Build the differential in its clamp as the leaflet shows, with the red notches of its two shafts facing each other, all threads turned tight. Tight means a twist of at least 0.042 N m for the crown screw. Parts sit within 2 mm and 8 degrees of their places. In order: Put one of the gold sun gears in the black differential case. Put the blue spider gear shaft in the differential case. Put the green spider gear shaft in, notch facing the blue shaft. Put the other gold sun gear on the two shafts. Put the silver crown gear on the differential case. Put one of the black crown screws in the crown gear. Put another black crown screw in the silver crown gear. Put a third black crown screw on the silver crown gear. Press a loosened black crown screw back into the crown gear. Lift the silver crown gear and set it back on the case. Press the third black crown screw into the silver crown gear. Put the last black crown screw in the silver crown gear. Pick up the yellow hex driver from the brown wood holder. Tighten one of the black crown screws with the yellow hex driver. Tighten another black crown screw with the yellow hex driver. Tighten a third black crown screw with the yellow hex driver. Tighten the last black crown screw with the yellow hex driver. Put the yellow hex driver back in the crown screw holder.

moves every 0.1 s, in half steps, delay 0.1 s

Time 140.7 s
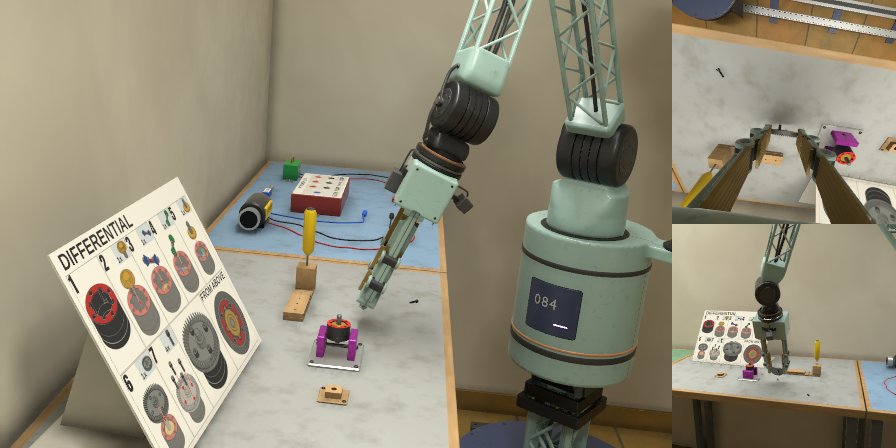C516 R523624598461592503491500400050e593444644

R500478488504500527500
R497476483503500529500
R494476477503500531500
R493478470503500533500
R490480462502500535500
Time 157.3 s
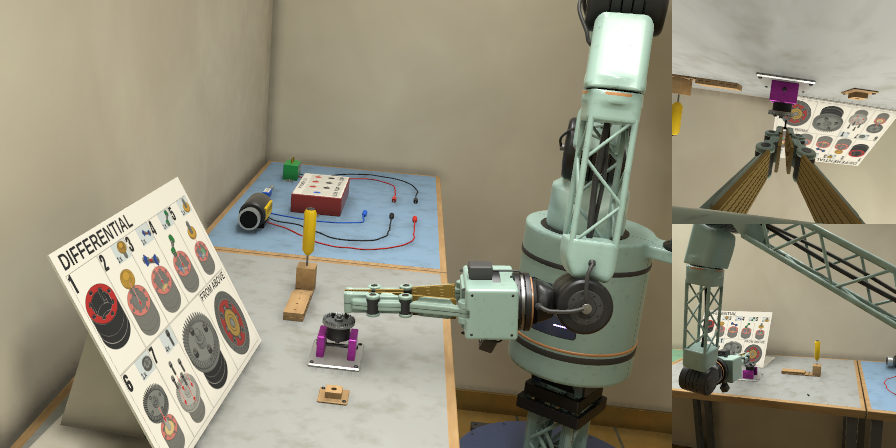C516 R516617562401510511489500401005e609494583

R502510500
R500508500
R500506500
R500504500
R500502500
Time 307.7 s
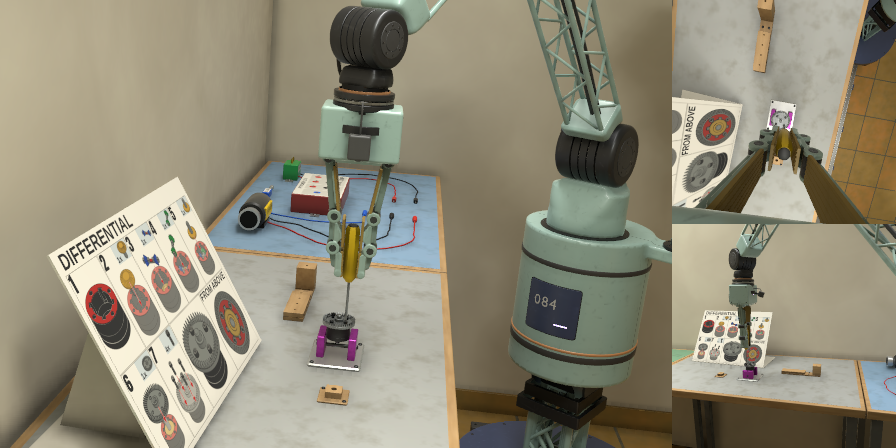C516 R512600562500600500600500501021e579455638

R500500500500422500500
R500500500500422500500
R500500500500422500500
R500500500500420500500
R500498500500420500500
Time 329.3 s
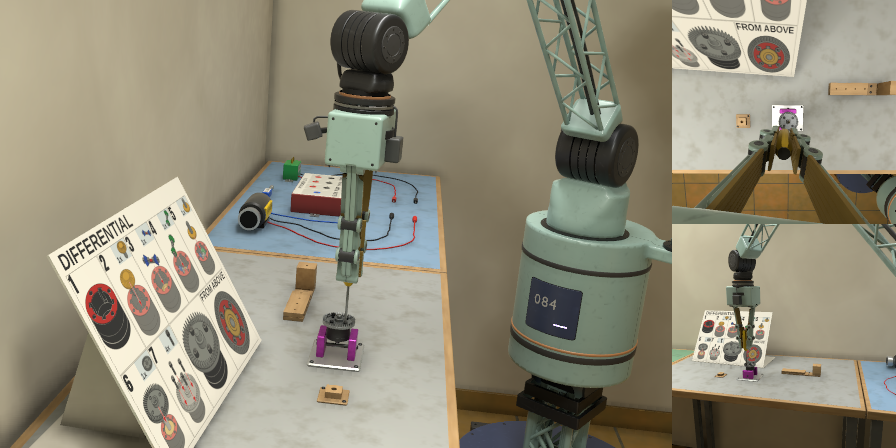C516 R512602562500600500531500595021e579455637

R500500500500578500500
R500502500500578500500
R500500500500580500500
R500500500500580500500
R500500502500578500500
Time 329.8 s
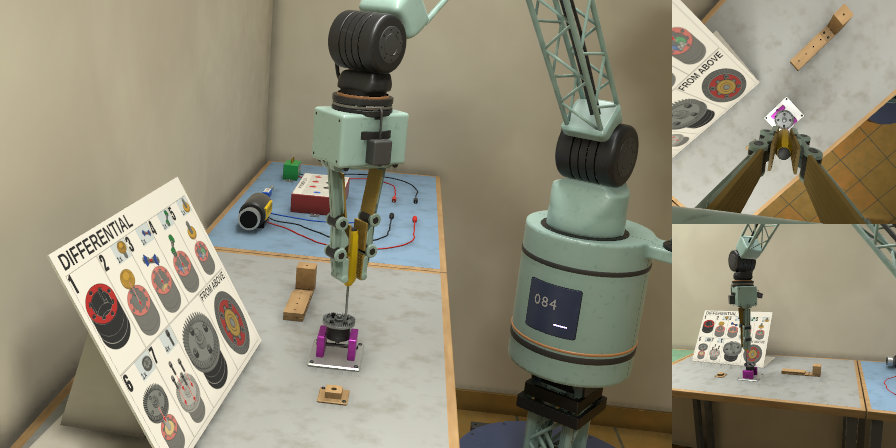C516 R512602562500600500584499554021e579456637

R500502502500578500500
R500502500500578500500
R500502500500580500500
R500500500500574500500
R500496500500544500500
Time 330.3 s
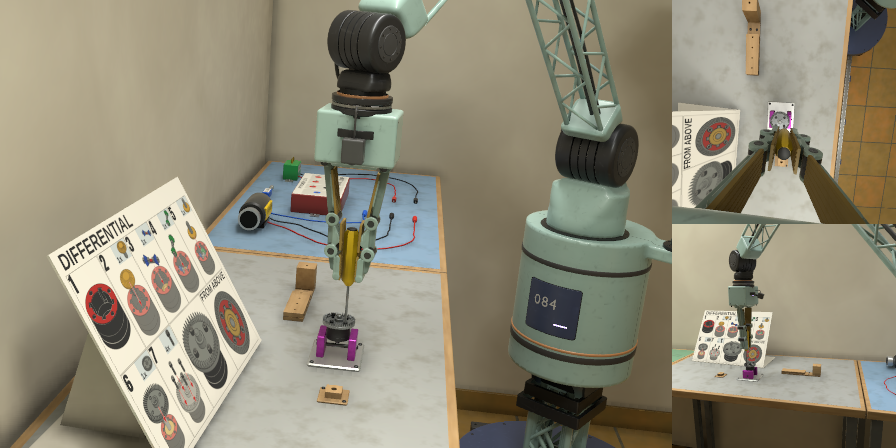C516 R512602562501600500596499473021e578455637

R500492500500510500500
R500492500500468500500
R500492500500436502500
R500498500500422500500
R500500500500420500500
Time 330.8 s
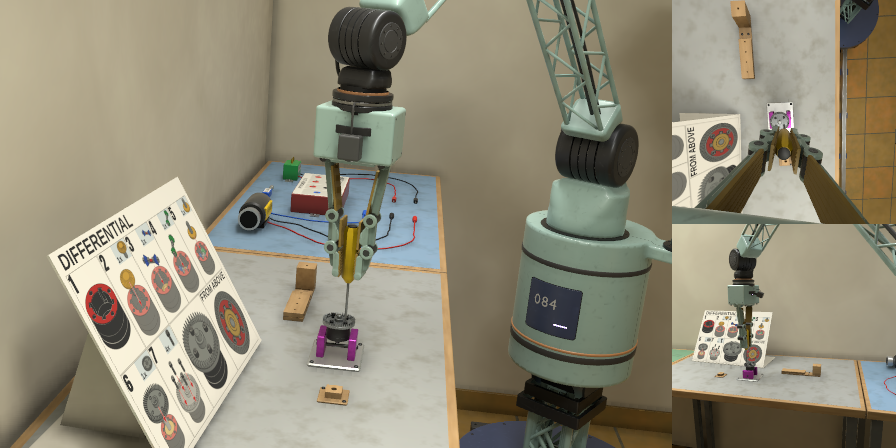C516 R511601562500600500598500479021e579455637

R500500500500422500500
R500500500500422500500
R500500500500420500500
R500504498500438500500
R500508500500472500500
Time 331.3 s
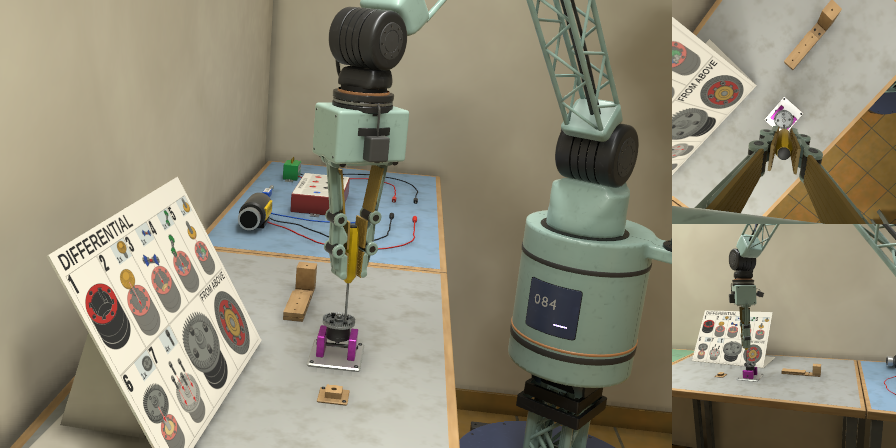C516 R511601562500600500589500545021e579455637

R500508500
hold
hold
R500500500500534500500
R500500500500568500500
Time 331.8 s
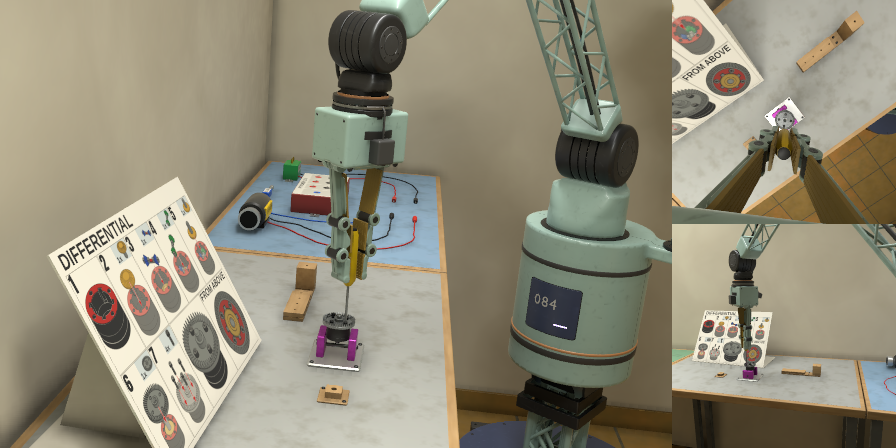C516 R512602562500600500578500562021e579455637

R500500500500576500500
R500500500500570500500
R500500500500568500500
R500500500500568500500
R500500500500570500500
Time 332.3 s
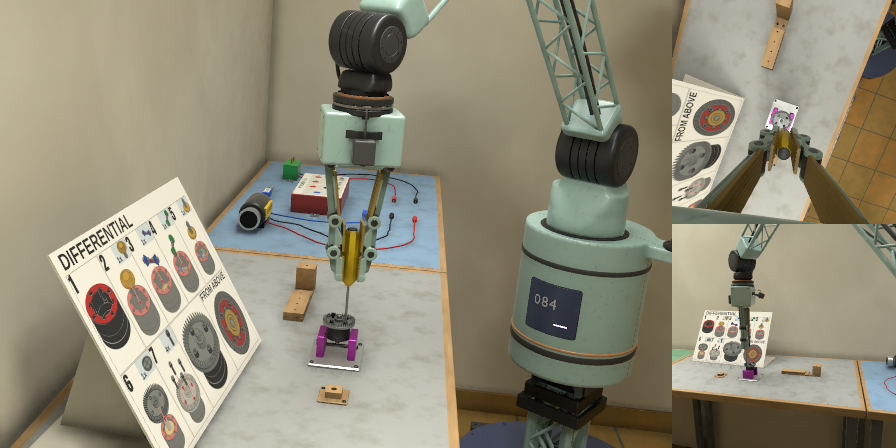C516 R512602562500600500600500502021e579456637

R500500500500570500500
R500500500500552500500
R500500500498524500500
hold
hold
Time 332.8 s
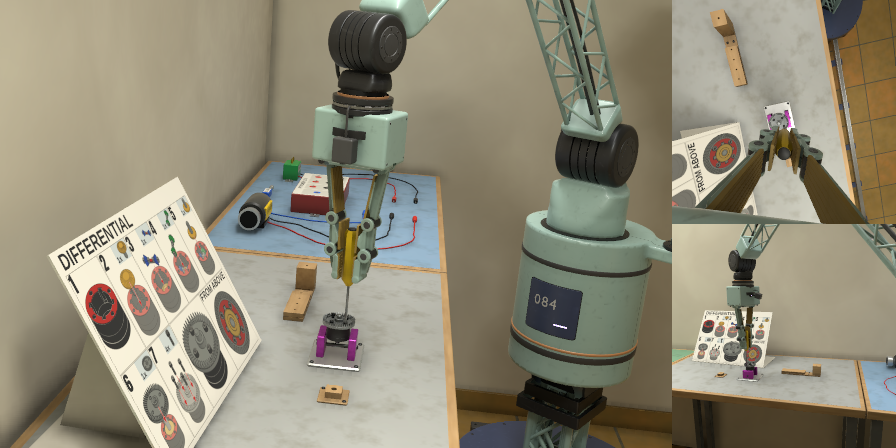C516 R512602562500600500589500455021e579455637

R500500500
hold
R500500500500504500500
R500494500
R500488500500502500500
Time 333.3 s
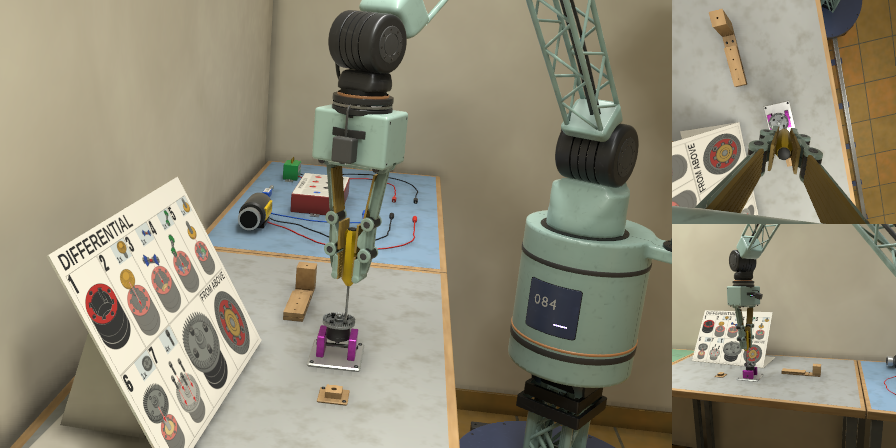C516 R512602562500600500589500455021e579455637

R500488500500496500500
R500488500500492500500
R500488500500490500500
R500488500500490500500
R500496500500488500500
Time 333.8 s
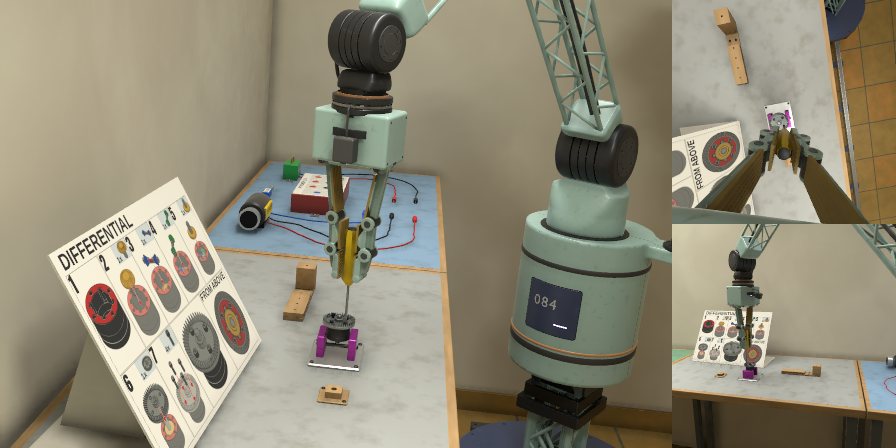C516 R512601562500600500591500459021e579455637

R500504500500488500500
hold
hold
hold
R500494500500464500500
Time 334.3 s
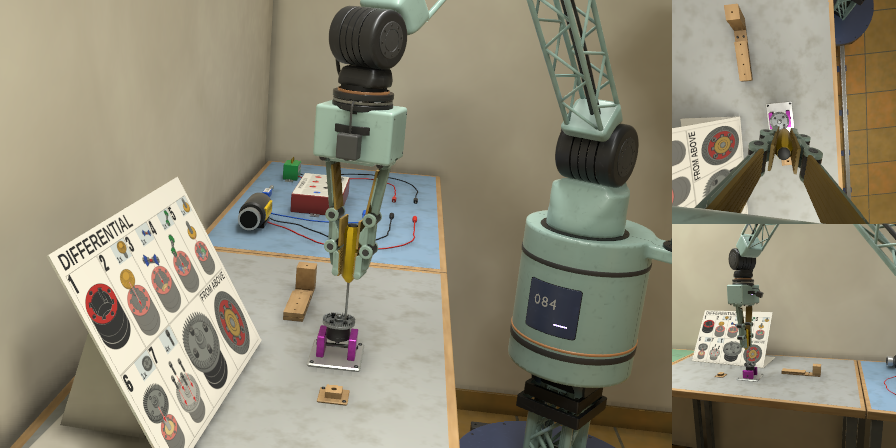C516 R512601562500600500594500466021e579455637

R500486500500430500500
R500488502500420500500
R497494504500420500500
R495500505500420500500
R493500507500422500500
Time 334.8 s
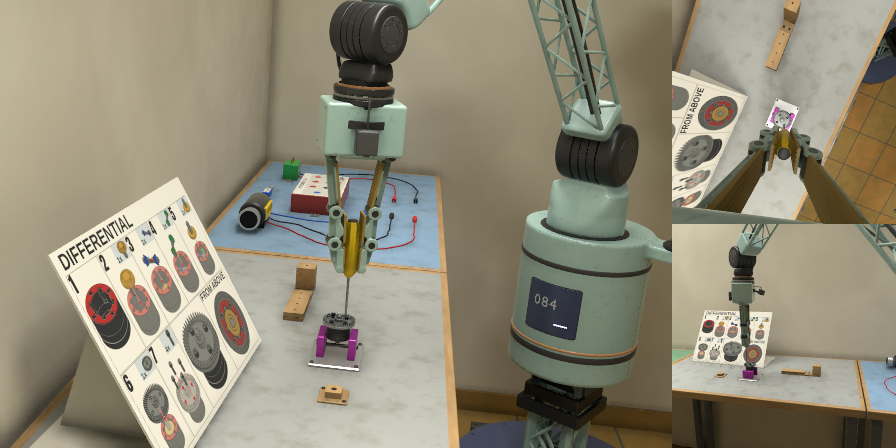C516 R511599563500600500599500515021e580454638

R492500509500424500500
R492498513500424500500
R490498513500422500500
R490500513502422500500
R492500511502424500500
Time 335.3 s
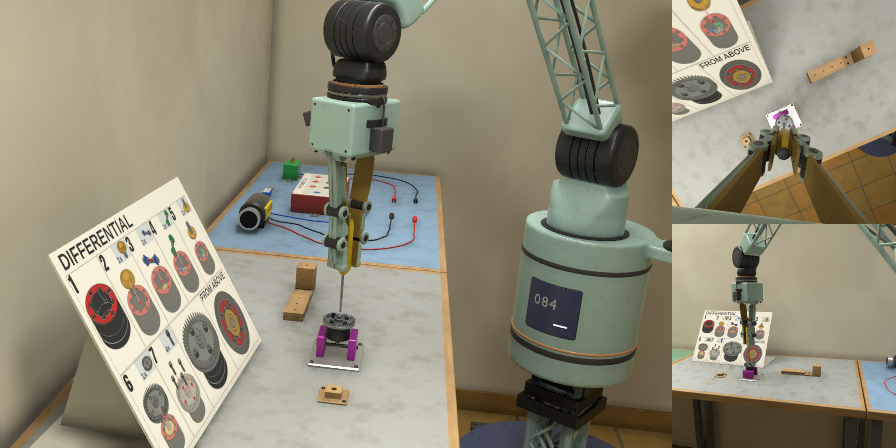C516 R509598565500600500556500583021e578454640

R492500511500422500500
R492500509500422500500
R495500507500424500500
R497500506500422502500
R498504502500420502500
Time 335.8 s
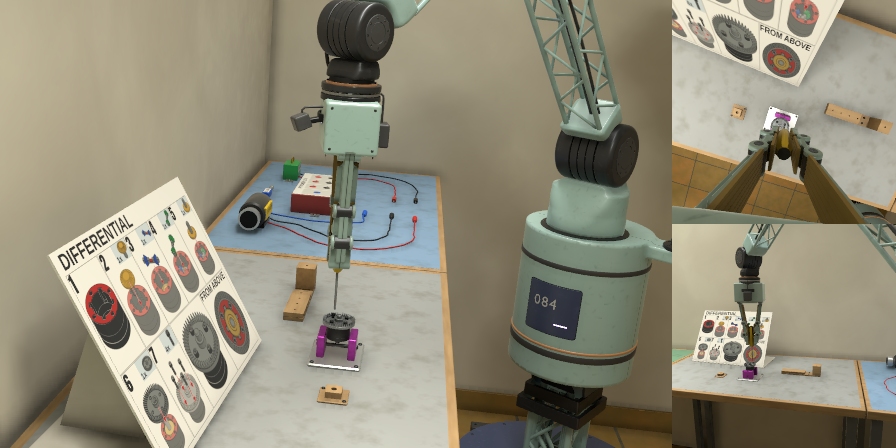C516 R507599568500600500485500599021e577454641

R500508500500420500500
R500508500502420500500
R500502500500420500500
R502500500500420500500
R500500500500420500500
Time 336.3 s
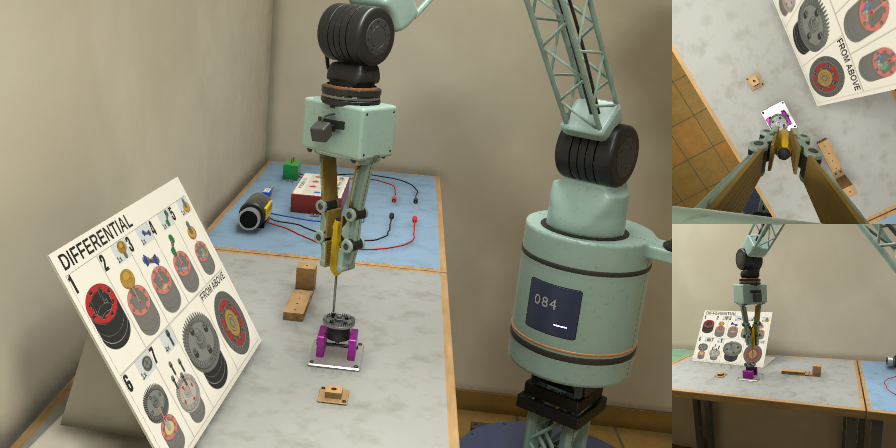C516 R507600568500600500421500561021e577454641

R500500500500420500500
R500498500500420500500
R500500500500418500500
R500500500500418500500
R500500500500420500500
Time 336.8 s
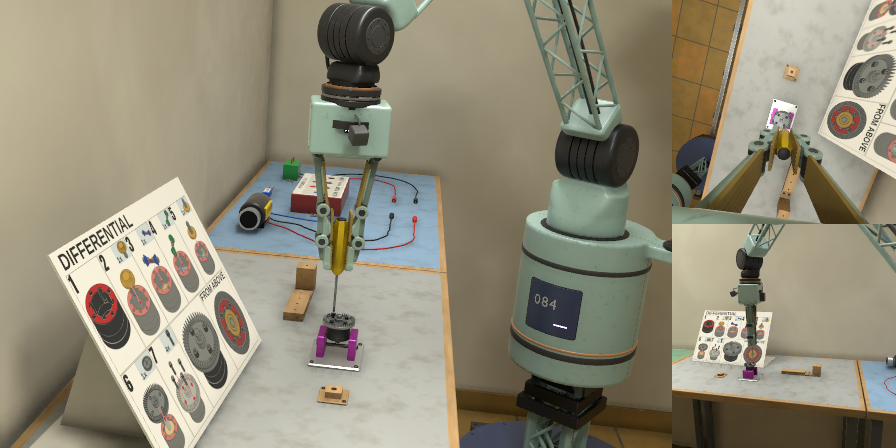C516 R507600568500600500400500496021e577454641

R500498502500420500500
R500498502500420500500
R500500500500420500500
R500500500500420500500
R500500500500418500500
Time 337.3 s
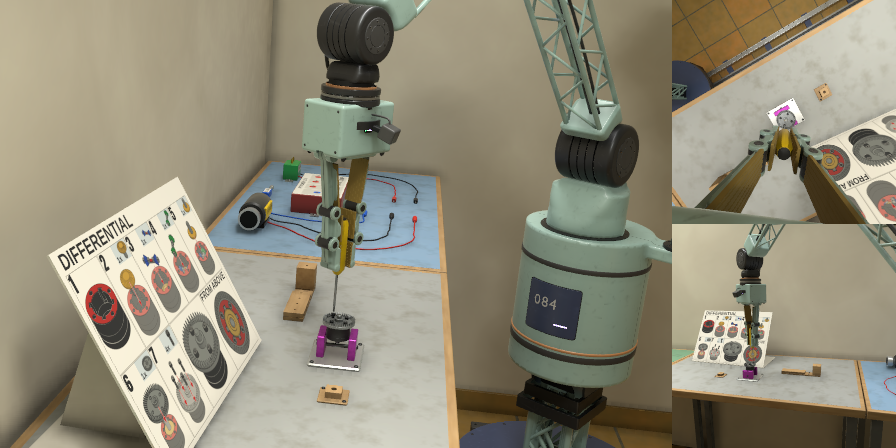C516 R507600569500600500438500422021e577454641

R500500500500420500500
R500500500500420500500
R500500500500420500500
R498500500500420500500
R498500500500420500500
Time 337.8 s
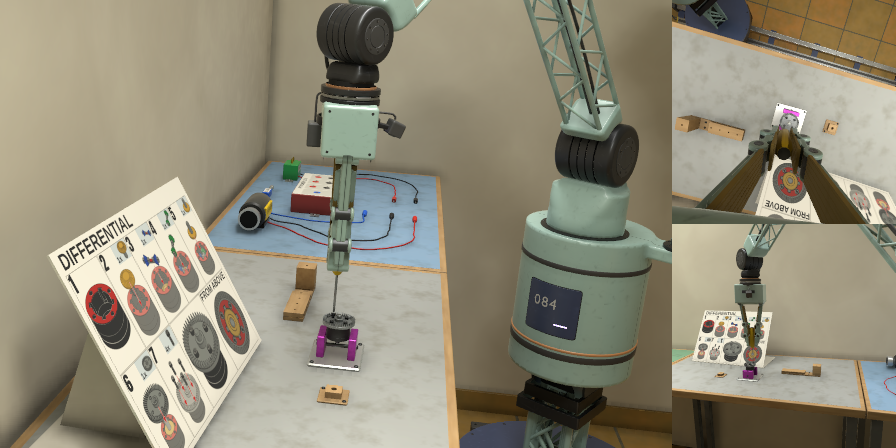C516 R507600569500600500510500401021e577454641

R500500500500440500500
R502500500500474500500
hold
R500498500500500500500
hold
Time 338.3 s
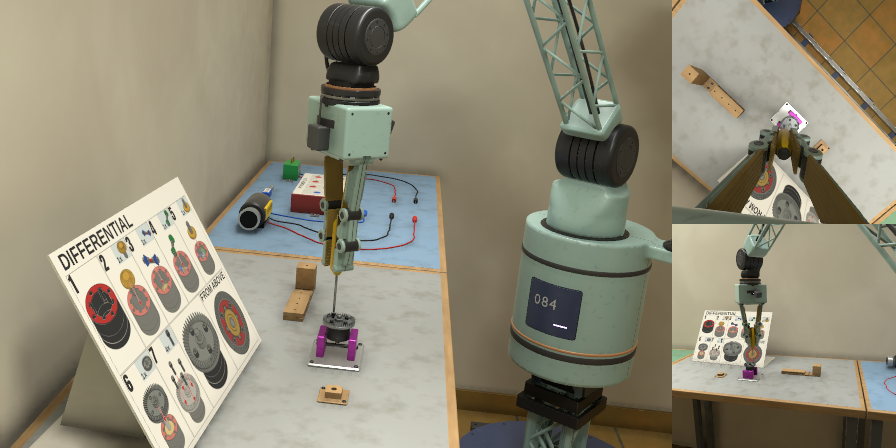C516 R507600569500600500551500414021e577454641

hold
hold
R500502500
hold
R500504500
R500504500500504500500
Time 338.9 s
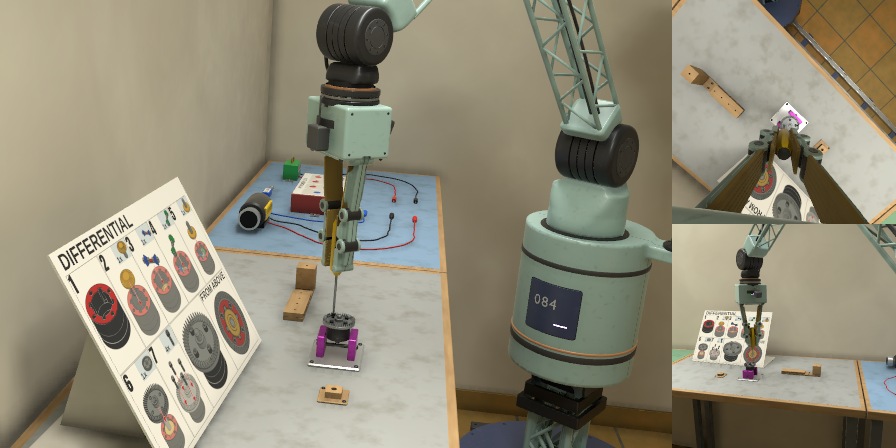C516 R507600569500600500551500414021e577454641

R498506500500534500500
R500504500500566500500
R500504502500578500500
R500502500500578500500
R500502500500578500500
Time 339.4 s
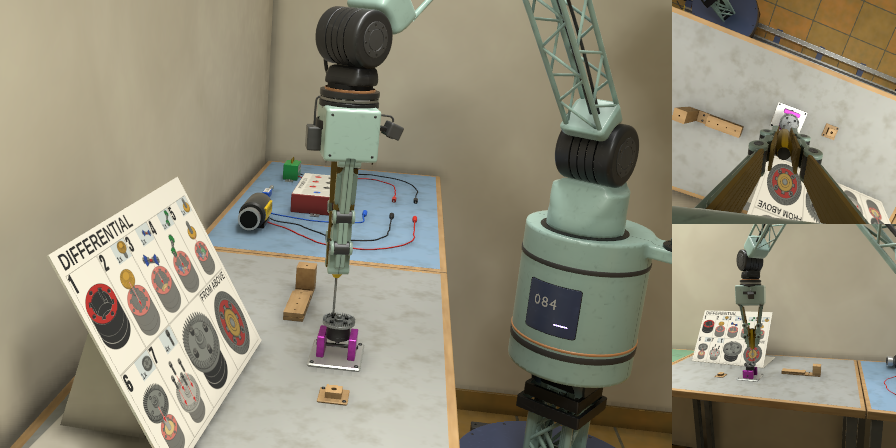C516 R507601569500600500505500400021e577454641

R500502500500578500500
R500502500500574500500
R500502500500548500500
hold
hold
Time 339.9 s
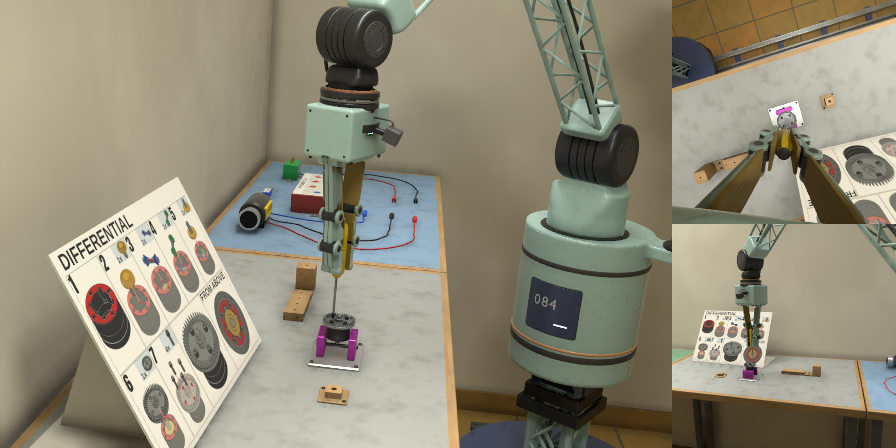C516 R507601569500600499448500415021e577454641

hold
R500502500502532500500
R500502500502566500500
R500502500502578500500
R500502500500580500500
